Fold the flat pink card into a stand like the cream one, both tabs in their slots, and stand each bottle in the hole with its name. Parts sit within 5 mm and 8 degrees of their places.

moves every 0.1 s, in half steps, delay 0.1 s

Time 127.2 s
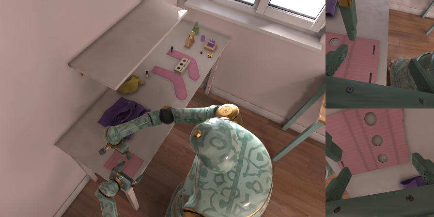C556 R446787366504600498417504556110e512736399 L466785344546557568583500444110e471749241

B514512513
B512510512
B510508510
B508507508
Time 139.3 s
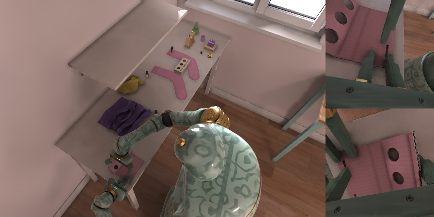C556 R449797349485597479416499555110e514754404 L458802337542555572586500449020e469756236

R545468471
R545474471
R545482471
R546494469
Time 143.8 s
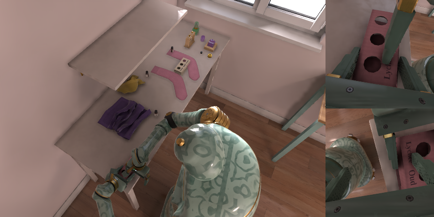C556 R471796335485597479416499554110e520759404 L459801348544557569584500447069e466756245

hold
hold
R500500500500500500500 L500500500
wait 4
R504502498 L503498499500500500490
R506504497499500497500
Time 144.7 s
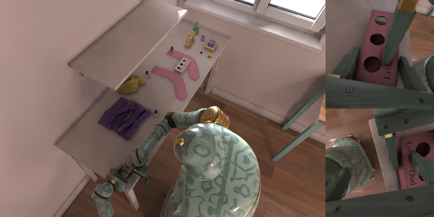C556 R471796335485597479416499554110e520759404 L459801348544557569585500447068e466756245

L503498499502500501497
hold
R500502500498500499500 L502498501500500500497
hold
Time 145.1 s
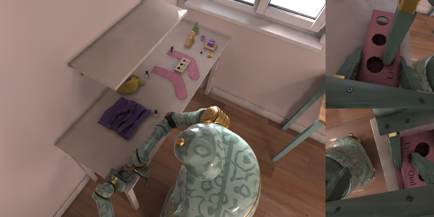C556 R471796334486597479416499554110e520759404 L459801348543558569585501447060e466756245

hold
R500506500
R500510500 L500500500
R500512500
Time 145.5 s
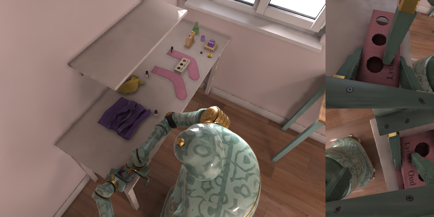C556 R471796335485597479416499554110e520759404 L459801348543558569585501447060e466756245

R500514500
R500516500 L500502500
R500516500
R502516501
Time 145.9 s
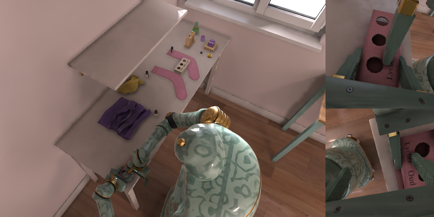C556 R471797335484596479416498554109e520759404 L459801348543558570585502447060e466756245

hold
hold
R500498500 L500500500499502497522
R501478503497500494497 L499500497
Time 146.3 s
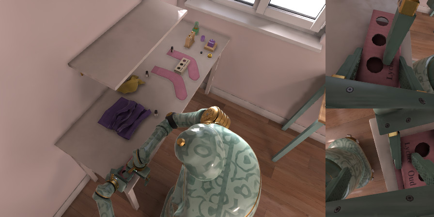C556 R471797335484597479416498554110e520759404 L459801348543557570584501446068e466756245

R503444515 L492496486
R509424536497498498488 L484488472
R518442568495494501500 L473482452
R526468598492492502488e567482583 L463478437
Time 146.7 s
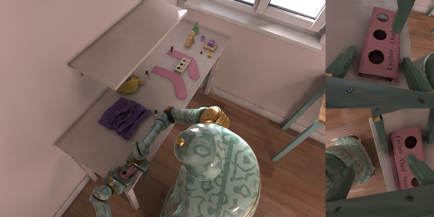C556 R472785340485596477415500553095e518754410 L456800343544557569584501446082e466755243

R529482612492492502500e590484585 L462466434
R530484615492492502489e596474582 L463456437498500499500
R529484617492492502500e597464575 L466452443
R527486616492492502489e598458566 L473454452
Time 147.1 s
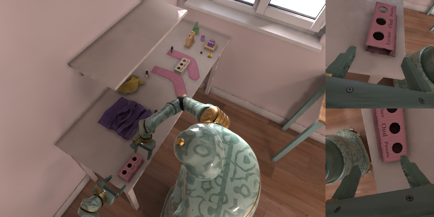C556 R480780368484594469412501547072e541746432 L446791327544558569584500446082e463747231

R528488614494492503500e595452555 L480464467
R528488614494494503493e592446545 L489478480
R530494615492494502500e587444534 L496488491
R530498615492492502497
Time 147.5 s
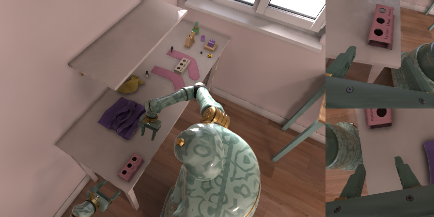C556 R485778390483592463410501543054e557738440 L443785322544557569584500446082e462744227

R528504614494492503500
R527510613495492501500
R527516613495492501500
R528518611495494504500
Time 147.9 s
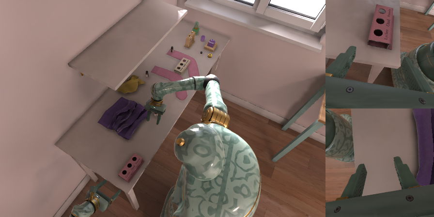C556 R493780419484589457407501537051e574724445 L443785322544557569584500446082e462744227

R528520607495494504500 L500500500
R526518598496494502500
R518514573497496501500
R512510544497498501500
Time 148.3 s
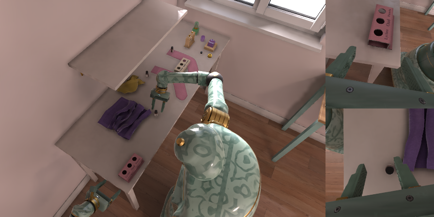C556 R498784440483587453406500534051e576722445 L443785322544557569584500446082e462744227

R505504519500498500500
R502502504
hold
R501500498
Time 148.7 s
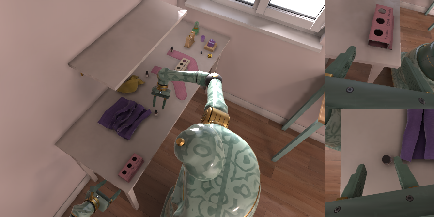C556 R499785443484586453406500533051e575723445 L443785322544557569584500446082e462744227

hold
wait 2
R503498499
hold
hold
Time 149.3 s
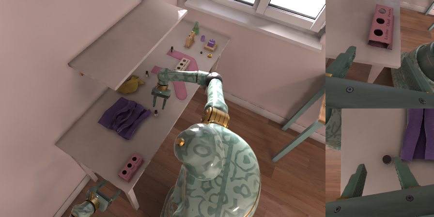C556 R499785443484587453406500533051e576722445 L443785322544557569584500446082e462744227

hold
R490506501
R480514502
R481524496
R485530489
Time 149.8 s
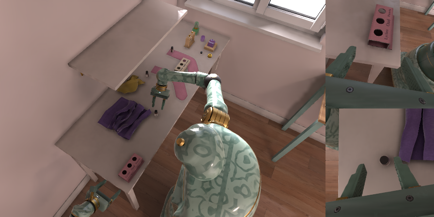C556 R497786443484587453406501533051e573725444 L443785322544557569584500446082e462744227

R490530485
R495526485
R497520489
R498512492
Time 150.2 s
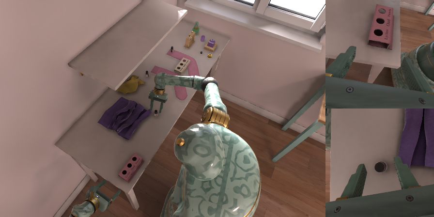C556 R495793440484587453406501533051e571730443 L443785322544557569584500446082e462744227

hold
R501500498
R502500501500500500462
hold
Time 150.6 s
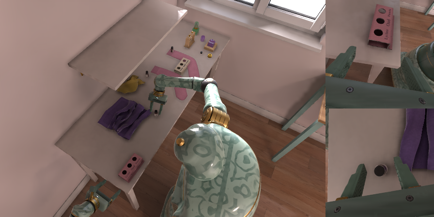C556 R494794439484587453406501533051e571732442 L443785322544557569584500446082e462744227

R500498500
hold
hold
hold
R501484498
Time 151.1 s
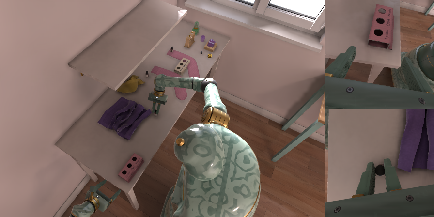C556 R494794439484587453406501533018e571732442 L443785322544557569584500446082e462744227

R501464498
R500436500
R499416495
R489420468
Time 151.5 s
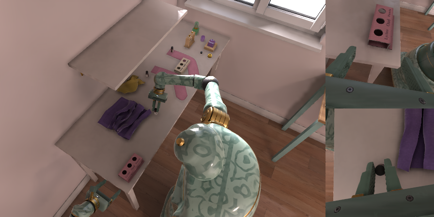C556 R494787439484587453406500534018e572727444 L443785322544557569584500446082e462744227

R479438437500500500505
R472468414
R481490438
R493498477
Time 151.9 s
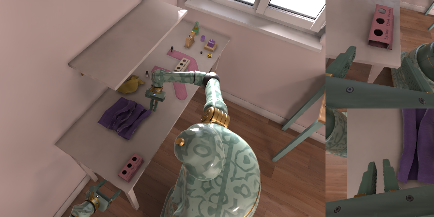C556 R490773427484587454406500534013e571723445 L443785322544557569584500446082e462744227

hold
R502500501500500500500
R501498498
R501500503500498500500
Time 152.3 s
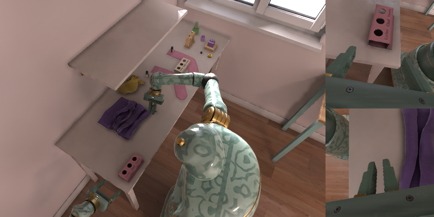C556 R489773424484587453406500534013e570724445 L443785323544557569584500446082e462744227

R501502514502492501500
R502506532502484501500
R502514559504472500500
R503522583507460500512
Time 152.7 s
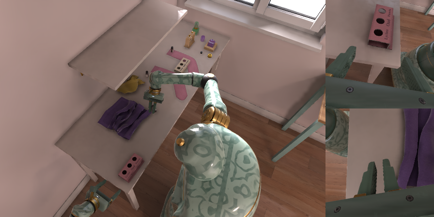C556 R489774429488587453403500525013e567726445 L443785322544557569584500446082e462744227

R502530592507454500500
R502540592509454501532
R502552584509460501500
R503554571507466500508
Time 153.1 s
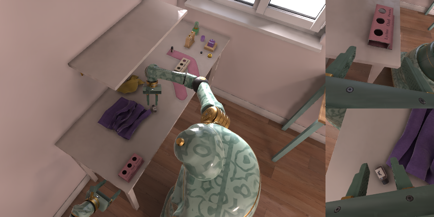C556 R490782449503590456400499492047e553732442 L443785322544557569584500446082e462744227

R503542550507474500500
R503526530505484499500
R503510515
R500502504
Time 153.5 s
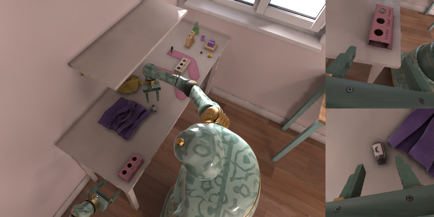C556 R491790458510591459403500475055e544734440 L443785322544557569584500446082e462744227

R500500500502500501500
hold
R502502501
R500512500500498500500
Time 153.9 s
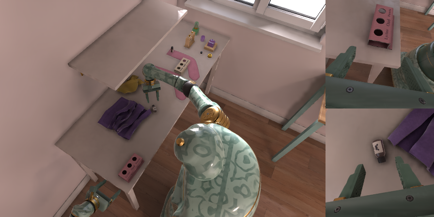C556 R491791459510591460403500475055e545734440 L443785322544557569584500446082e462744227

R498524499500496500500
R498538496500494500500
R499544495500494500500
R501538494
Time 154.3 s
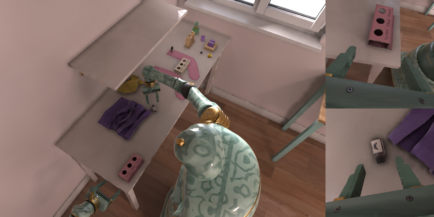C556 R490796459511591460404500472055e542736438 L443785322544557569584500446082e462744227

R502530492
R502520492502500501500
R503510495
hold
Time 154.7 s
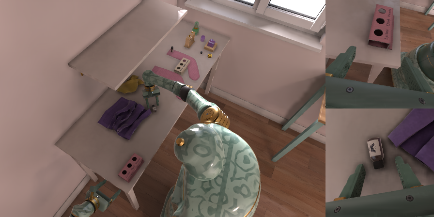C556 R490803457512591461404500471055e541739436 L443785322544557569584500446082e462744227

hold
R502500501500500500460
R500500500500500500460
R500498500500500500470
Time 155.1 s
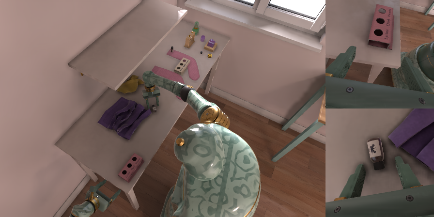C556 R491804457512591461404500471041e542740436 L443785322544557569584500446082e462744227

hold
hold
R501500498500500500493
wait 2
R500496500
R500484500
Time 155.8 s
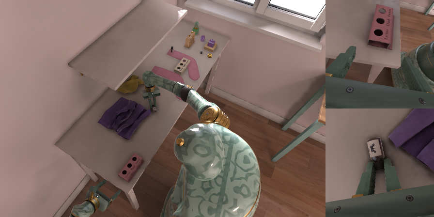C556 R491804457512591461404500471018e541740436 L443785322544557569584500446082e462744227

R500466500502500501500
R495442493504498505500
R487428479511494509500
R472442453526488520500
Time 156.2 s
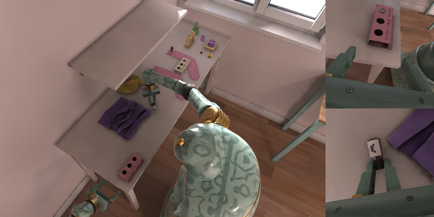C556 R490796456511592463405499470018e545737438 L443785323544557569584500446082e462744227

R457462431538482529500
R448472419544480535500
R445474415545480538500
R446476413543478537500e507532483
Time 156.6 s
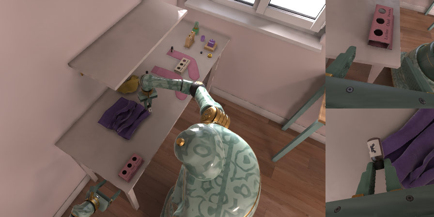C556 R479786441492600495411490456018e557738440 L443785322544557569584500446082e462744227

R452476412543478537500e495542476
R458478409542480536500
R466482404541482533500
R472486401537482531500
